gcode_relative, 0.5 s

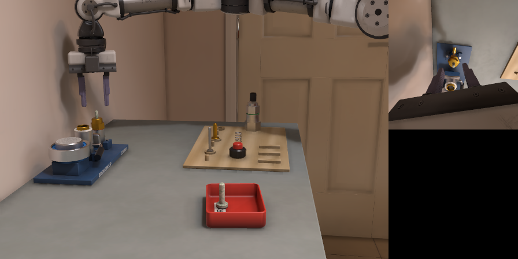R 902 -33 135, 1 0 -100, -94 -33 -1, 44. Base. Camera 474 1038 360, 16 -95 -26, -99 -16 -2

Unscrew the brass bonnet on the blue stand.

G91 G1 X-0.4 Y-1.8 Z-41.1 A0.0 B0.0 C9.6 S43.7
